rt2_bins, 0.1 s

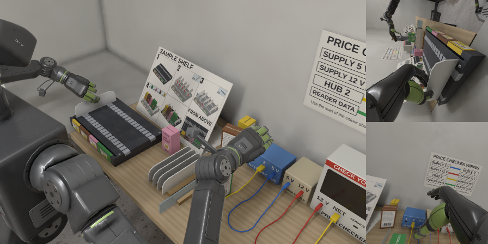R 482 -368 263, 64 26 -73, 76 -35 54, 96, tips 15 -12 123, 21 106 124, 4 106 125, -13 107 122, -28 104 102. L 525 363 97, 68 -19 -71, 22 97 -5, 13, tips 15 -33 124, 24 -61 126, 7 -61 125, -10 -41 63, -22 -40 57. Base. Camera -190 -676 887, 63 49 -61, 62 -79 0

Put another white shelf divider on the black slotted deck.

0 128 128 128 128 128 128 0 128 128 128 128 128 128 128 128 128 128 128 128 128 128 128 128 126 135 128 128 128 220 128 128 128 128 128 128 128 128 128 128 128 128 128 128 129 128 128 128
